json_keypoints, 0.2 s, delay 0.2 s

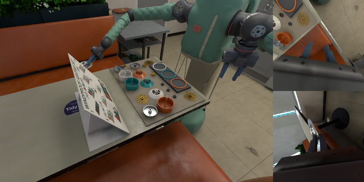R 801 -526 781, 88 14 -46, -45 -7 -89, 10. L 510 332 986, 0 0 -100, -41 91 0, 41. Base. Camera 1152 432 1351, -49 -55 -68, -75 66 1
{"right": {"points": [695.2, -542.0, 836.0, 807.6, -524.6, 794.7, 794.0, -526.7, 767.9]}, "left": {"points": [509.7, 331.7, 1106.1, 496.8, 359.6, 986.1, 522.2, 304.0, 986.1]}, "base": [0.0, 0.0, 0.000]}

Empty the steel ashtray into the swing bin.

{"right": {"points": [622.5, -534.7, 767.9, 734.3, -521.4, 724.5, 722.7, -522.7, 701.7]}, "left": {"points": [509.8, 331.9, 1106.1, 496.9, 359.6, 986.1, 522.3, 304.0, 986.1]}}
